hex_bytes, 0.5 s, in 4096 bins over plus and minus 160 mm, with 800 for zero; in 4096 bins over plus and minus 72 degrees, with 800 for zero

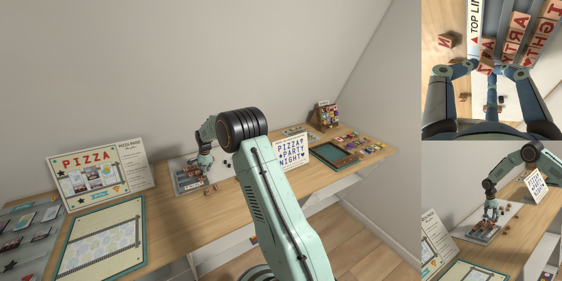R -33 657 549, 0 100 0, -1 0 100, 20, tips 0 -34 145, 8 5 145, -8 5 147. Base. Camera 736, 0 62 79, 100 0 0

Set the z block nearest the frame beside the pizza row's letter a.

A9E73682A7FE7F9614F73800800800800800800800800800800800800
